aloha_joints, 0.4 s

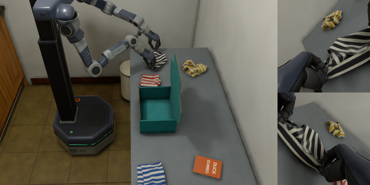R joints 11 24 -42 86 -5 -71 35, 545 -66 838, 3 1 -100, 100 -1 3, 0, tips 16 43 122, 21 58 124, 4 58 124, -13 55 122, -27 57 109. L joints 38 51 -84 79 30 -54 34, 589 125 838, 4 -1 -100, -97 22 -4, 0, tips 16 -43 121, 21 -57 124, 4 -58 124, -12 -56 122, -28 -58 109. Torso joints 610. Base. Camera 448 -1612 2044, 1 72 -69, 100 -2 0
[0.670, 0.887, -1.459, 1.384, 0.523, -0.937, 0.588, 0.00, 0.016, -0.043, 0.121, 0.021, -0.057, 0.124, 0.004, -0.058, 0.124, -0.012, -0.056, 0.122, -0.028, -0.058, 0.109, 0.186, 0.426, -0.742, 1.503, -0.080, -1.245, 0.606, 0.00, 0.016, 0.043, 0.122, 0.021, 0.058, 0.124, 0.004, 0.058, 0.124, -0.013, 0.055, 0.122, -0.027, 0.057, 0.109, 0.610, 0.000, 0.000, 0.000]

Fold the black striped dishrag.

[0.673, 0.944, -1.436, 1.462, 0.563, -1.036, 0.612, 0.00, 0.016, -0.048, 0.119, 0.021, -0.054, 0.123, 0.004, -0.058, 0.124, -0.012, -0.056, 0.122, -0.028, -0.057, 0.109, 0.179, 0.488, -0.721, 1.557, -0.016, -1.342, 0.553, 0.00, 0.017, 0.049, 0.120, 0.021, 0.053, 0.123, 0.004, 0.057, 0.124, -0.013, 0.054, 0.122, -0.027, 0.057, 0.109, 0.611, 0.000, 0.000, 0.000]
